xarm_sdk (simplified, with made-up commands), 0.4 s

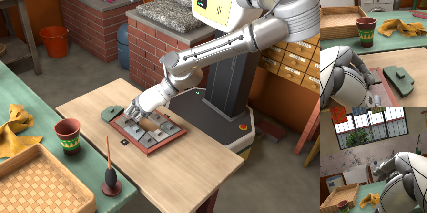R 512 -101 1009, 42 75 -51, 89 -23 39, 104, tips 9 -10 133, 25 112 135, 7 113 135, -11 113 131. L 646 218 725, 12 -55 -83, -97 -22 1, 12, tips 16 -30 122, 18 -71 124, 7 -47 79, -11 -44 70. Camera 1040 878 1365, -47 -62 -63, -81 58 4
right.set_servo_cartesian([512.0, -101.2, 1009.4, 143.2, -50.0, 105.3])
right.set_gripper_position(850)
right.move_thumb(8.8, -10.0, 133.1)
right.move_index(24.9, 112.2, 134.9)
right.move_middle(6.5, 112.7, 135.3)
right.move_ring(-11.4, 113.1, 131.3)
left.set_servo_cartesian([646.3, 218.0, 725.4, 179.4, -34.3, -76.8])
left.set_gripper_position(100)
left.move_thumb(16.4, -30.5, 122.0)
left.move_index(17.7, -71.1, 123.7)
left.move_middle(6.6, -46.7, 79.3)
left.move_ring(-10.6, -43.8, 70.4)

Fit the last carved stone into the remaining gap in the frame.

right.set_servo_cartesian([512.0, -100.9, 1009.5, 143.1, -50.0, 105.4])
left.set_servo_cartesian([660.0, 203.2, 740.6, 179.5, -32.2, -73.6])
left.set_gripper_position(102)
left.move_thumb(16.5, -30.3, 122.0)
left.move_index(17.6, -70.9, 123.6)
left.move_middle(6.5, -46.9, 80.5)
left.move_ring(-10.6, -43.7, 71.6)
